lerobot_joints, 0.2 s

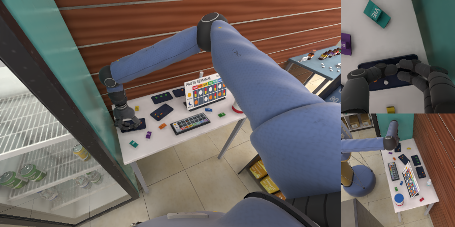R joints 96 8 -111 99 -69 2 104, 678 119 8, 0 0 -100, 24 97 0, 1, tips 0 -13 158, 15 12 160, -15 9 159. Torso joints 644. Base. Camera 135 -19 685, 66 -14 -74, -21 -98 0
{"j1.pos": 95.7, "j2.pos": 8.0, "j3.pos": -111.0, "j4.pos": 99.1, "j5.pos": -69.2, "j6.pos": 2.3, "j7.pos": 104.3, "grip.pos": 1, "thumb_x.pos": 0.0, "thumb_y.pos": -13.3, "thumb_z.pos": 158.4, "index_x.pos": 15.2, "index_y.pos": 11.5, "index_z.pos": 159.9, "middle_x.pos": -15.2, "middle_y.pos": 9.3, "middle_z.pos": 158.9, "t1.pos": 643.9, "forward.pos": 0.0, "left.pos": 0.0, "turn_left.pos": 0.0}

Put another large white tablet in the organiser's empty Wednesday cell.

{"j1.pos": 96.2, "j2.pos": 8.1, "j3.pos": -110.5, "j4.pos": 99.4, "j5.pos": -69.8, "j6.pos": 2.8, "j7.pos": 104.5, "grip.pos": 0, "thumb_x.pos": 0.0, "thumb_y.pos": -12.0, "thumb_z.pos": 157.2, "index_x.pos": 15.2, "index_y.pos": 8.9, "index_z.pos": 158.9, "middle_x.pos": -15.2, "middle_y.pos": 9.5, "middle_z.pos": 158.8, "t1.pos": 643.9, "forward.pos": 0.0, "left.pos": 0.0, "turn_left.pos": 0.0}
